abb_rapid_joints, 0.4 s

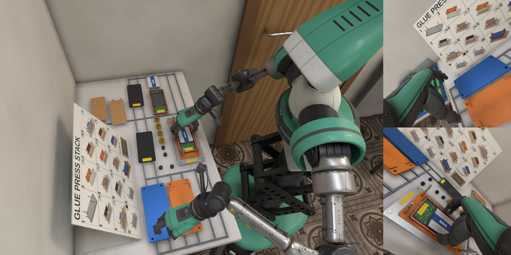R joints 43 22 -48 118 18 -92 34, 477 -16 48, 3 -7 -100, 93 36 0, 59, tips 15 10 125, 24 84 125, 6 84 125, -10 40 66, -21 39 60. L joints 0 75 15 123 54 -76 46, 476 395 120, 0 -1 -100, -95 -30 0, 93, tips 16 7 124, 23 -101 125, 6 -101 125, -10 -40 66, -22 -39 60. Torso joints 208. Base. Camera 465 667 948, -1 -62 -78, -100 -6 6
T_ROB_R: MoveAbsJ [43.5,22.3,-48.1,118.2,18.3,-92.0,34.0], vmax, fine, tool0;
T_ROB_R: g_MoveTo 59.2;
T_ROB_R: Set_thumb [15.3,9.7,124.5];
T_ROB_R: Set_index [23.7,83.5,125.2];
T_ROB_R: Set_middle [6.4,84.1,125.1];
T_ROB_R: Set_ring [-9.9,39.8,66.1];
T_ROB_R: Set_little [-21.4,38.9,59.6];
T_ROB_L: MoveAbsJ [0.3,74.8,15.0,122.6,53.9,-76.2,46.3], vmax, fine, tool0;
T_ROB_L: g_MoveTo 93.1;
T_ROB_L: Set_thumb [15.6,7.0,124.0];
T_ROB_L: Set_index [23.5,-100.9,125.1];
T_ROB_L: Set_middle [6.4,-101.4,125.2];
T_ROB_L: Set_ring [-10.2,-40.1,65.9];
T_ROB_L: Set_little [-21.7,-38.7,59.7];
Set_torso [208.1];
Set_base [0.0,0.0,0.0];

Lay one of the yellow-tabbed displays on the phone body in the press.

T_ROB_R: MoveAbsJ [46.1,27.2,-44.9,114.6,41.1,-81.6,7.2], vmax, fine, tool0;
T_ROB_R: g_MoveTo 44.5;
T_ROB_R: Set_thumb [15.3,17.2,124.5];
T_ROB_R: Set_index [23.7,75.9,125.2];
T_ROB_R: Set_middle [6.3,76.4,125.1];
T_ROB_R: Set_little [-21.1,39.5,59.4];
T_ROB_L: Set_thumb [15.6,7.7,124.0];
T_ROB_L: Set_middle [6.4,-101.6,125.1];
T_ROB_L: Set_ring [-10.3,-40.4,65.4];
T_ROB_L: Set_little [-21.4,-38.6,59.7];
Set_base [0.1,0.1,0.0];
